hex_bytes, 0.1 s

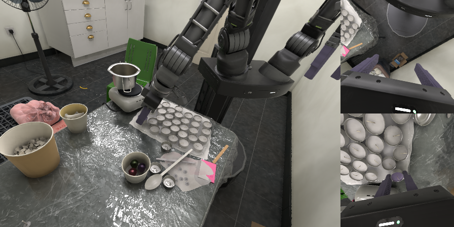R -38 428 468, -33 94 10, -28 0 -96, 36. L 520 173 483, 0 100 0, 97 0 24, 110. Camera 460, 10 64 76, 99 -15 0

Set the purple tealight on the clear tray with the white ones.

8137F9831800800800BA8800800800800800800000
